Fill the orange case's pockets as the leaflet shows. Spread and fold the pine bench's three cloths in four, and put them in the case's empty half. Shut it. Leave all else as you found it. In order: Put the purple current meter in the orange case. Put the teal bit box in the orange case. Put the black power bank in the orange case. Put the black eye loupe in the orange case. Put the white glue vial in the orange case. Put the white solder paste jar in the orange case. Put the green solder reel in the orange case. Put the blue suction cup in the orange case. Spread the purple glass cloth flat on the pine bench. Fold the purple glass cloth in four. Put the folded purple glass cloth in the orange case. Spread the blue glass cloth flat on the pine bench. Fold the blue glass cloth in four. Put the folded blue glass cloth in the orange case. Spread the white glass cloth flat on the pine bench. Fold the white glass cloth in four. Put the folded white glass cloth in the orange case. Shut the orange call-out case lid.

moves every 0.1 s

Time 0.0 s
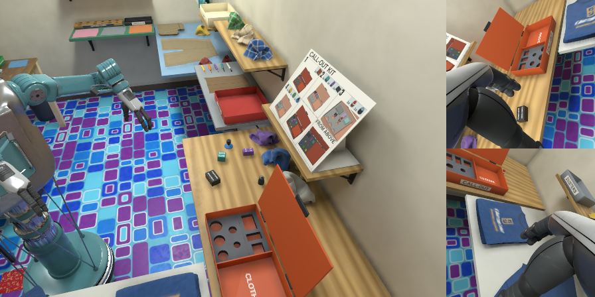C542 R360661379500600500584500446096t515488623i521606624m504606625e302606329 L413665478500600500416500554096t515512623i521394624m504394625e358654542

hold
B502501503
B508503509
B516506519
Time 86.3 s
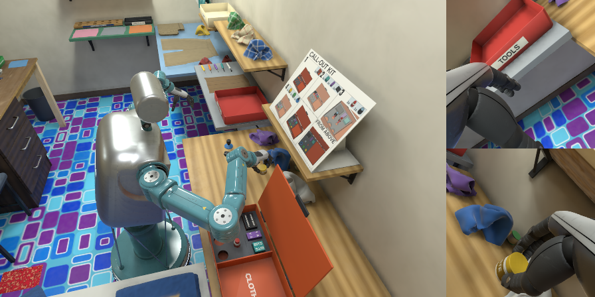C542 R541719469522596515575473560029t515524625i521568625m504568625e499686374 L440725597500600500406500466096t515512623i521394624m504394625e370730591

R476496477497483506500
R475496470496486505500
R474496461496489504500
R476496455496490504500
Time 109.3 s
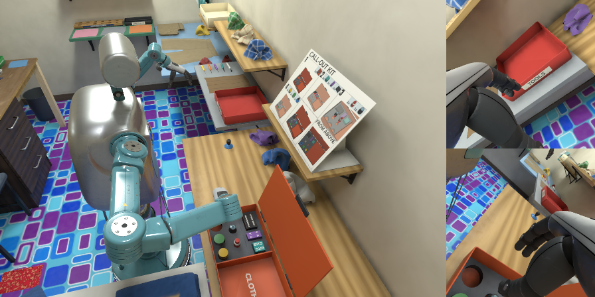C542 R496705405498599512491488599049t515515624i521579625m504579625e442647341 L440687597500600500406500466096t515512623i521394624m504394625e364687591

R502506549498507500500i500499500
R502506550498507500500
R502506550498507499500m500499500
R501506550498507500500
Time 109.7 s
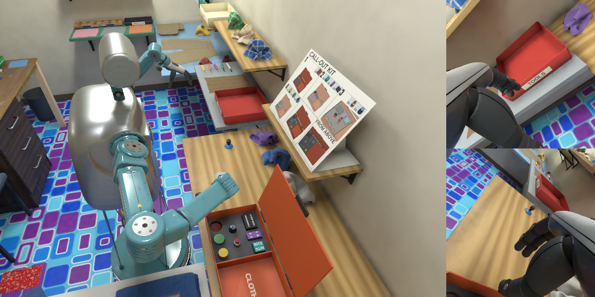C542 R497707425499600509501491600048t515515624i521578625m504578625e454651344 L440687597500600500406500466096t515512623i521394624m504394625e364687591

R501506550498507500500t500501500
R502506550498507500500
R502506550498508499500
R502506550498508500500e539517532
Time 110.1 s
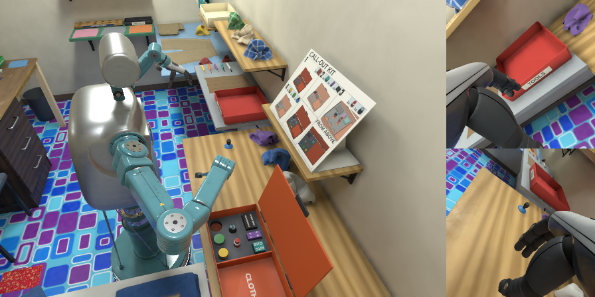C542 R498710446500600505511495599047t515516624i521578625m504578625e470660353 L440687597500600500406500466096t515512623i521394624m504394625e364687591

R501507549498507500500t500501500i500499500m500499500
R502507549498507500500
R502507549498508500500
R503508550498508500500
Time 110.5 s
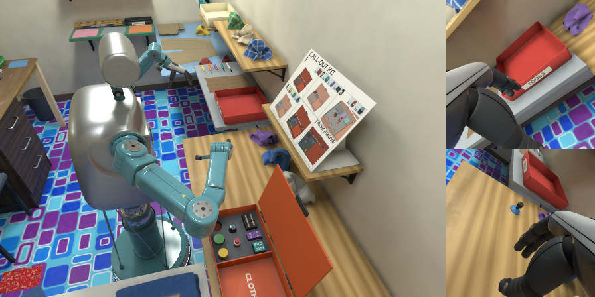C542 R499713466500600502522498598045t515517624i521577625m504577625e485667370 L440687597500600500406500466096t515512623i521394624m504394625e364687591

R503508549498507499500
R504509549499506499500
R504509548500506500500
R504510548500507500500e512510548
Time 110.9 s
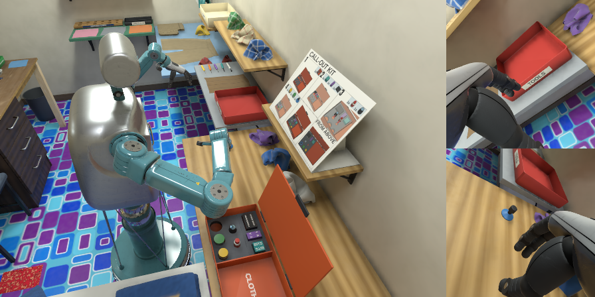C542 R500717487500600500531500595045t515517624i521577625m504577625e494673391 L440687597500600500406500466096t515512623i521394624m504394625e364687591

R504511548500507499500e509508548
R505511548500507499500
R505511548501506500500
R505511548501506500500
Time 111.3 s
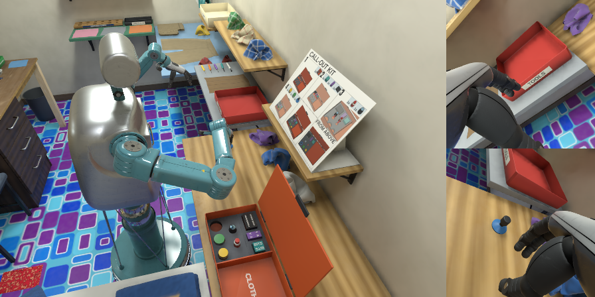C542 R502721507500600500540500592045t515517624i521577625m504577625e497677412 L440687597500600500406500466096t515512623i521394624m504394625e364687591

R505511548500506500500
R506511548500507499500
R506511548501507499500
R505514545501506499500
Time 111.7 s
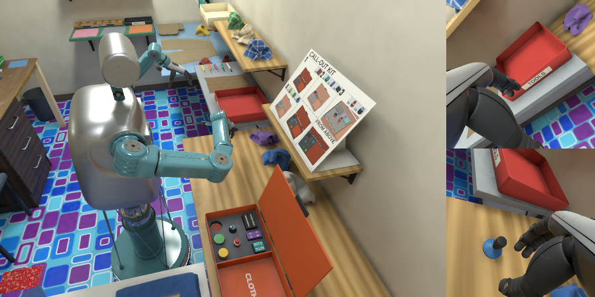C542 R504725528500600500548500588045t515517624i521577625m504577625e493679433 L440687597500600500406500466096t515512623i521394624m504394625e364687591

R505517541500506500500e484500543
R504521530500504500500e486499533
R503523518e491498520
R503523508e493502510
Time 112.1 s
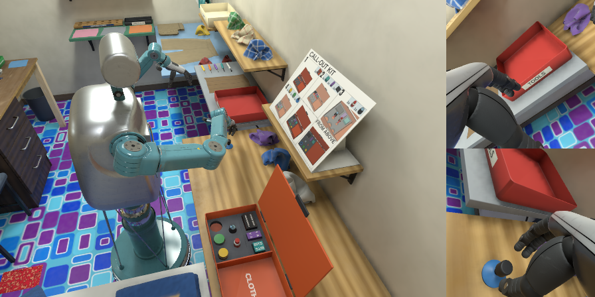C542 R506733541500600499553501585045t515517624i521577625m504577625e488679448 L440687597500600500406500466096t515512623i521394624m504394625e364687591

R503521504e494505506
R501516502
R500511501
R501505501
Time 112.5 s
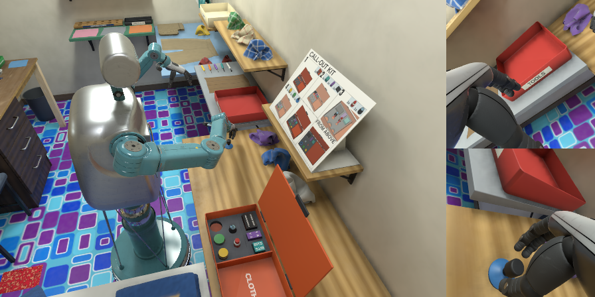C542 R506740542500600500553500585045t515517624i521577625m504577625e486680450 L440687597500600500406500466096t515512623i521394624m504394625e364687591

R501502500
hold
hold
R501501499t500503500i500497500m500497500
Rt500504500i500498500m500499500
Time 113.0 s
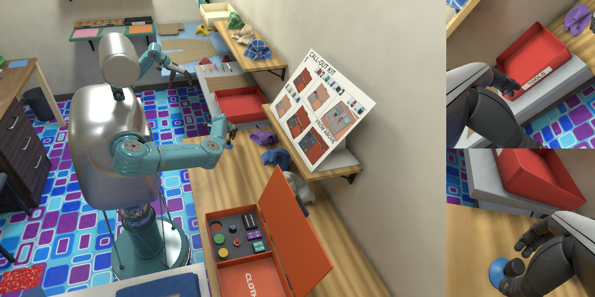C542 R507741542500600500553500585044t515517624i521576625m504576625e485681450 L440687597500600500406500466096t515512623i521394624m504394625e364687591

R501501499t500502500m500498500
Rt500504500i500495500m500495500
Rt500504500
Rt500504500i500495500m500495500
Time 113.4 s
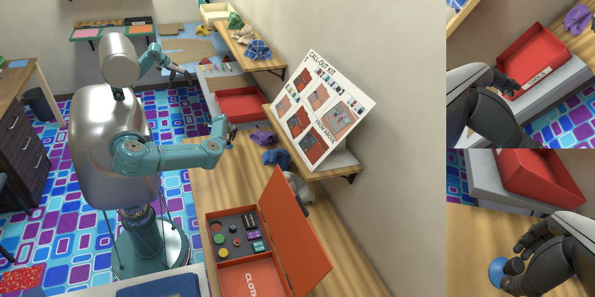C542 R507741542500600500553500585035t515522624i521571625m504571625e485681450 L440687597500600500406500466096t515512623i521394624m504394625e364687591

Rt500504500i500495500m500495500
Rt500504500i500495500m500495500
Rt500504500i500495500m500495500
Rt500504500i500495500m500495500
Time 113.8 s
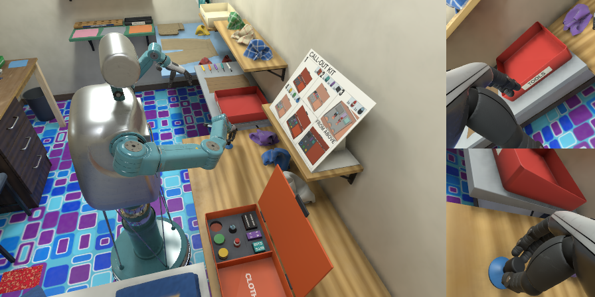C542 R507741542500600500553500585024t515526624i521566625m504565625e485681450 L440687597500600500406500466096t515512623i521394624m504394625e364687591

Rt500505500i500495500m500495500
Rt500505500i500495500m500495500
Rt499500500i500497500m500498500
Rt500504499i500498499m500499499
